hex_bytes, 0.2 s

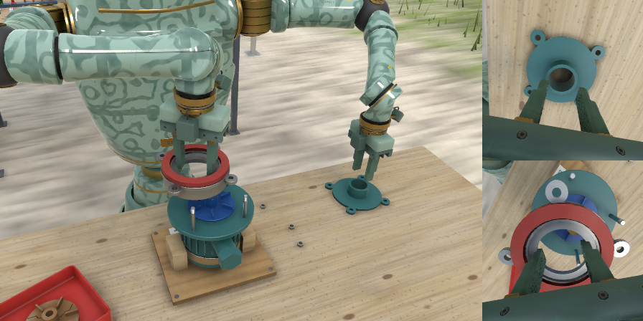R -66 474 645, -2 100 0, 96 2 -29, 49. L 326 641 866, 1 100 -1, 38 -1 -93, 39. Base. Camera 720, 2 58 81, 100 -4 0

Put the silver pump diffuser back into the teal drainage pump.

8918FC8AE7F97FF7E173F800800800800800800A59800800800
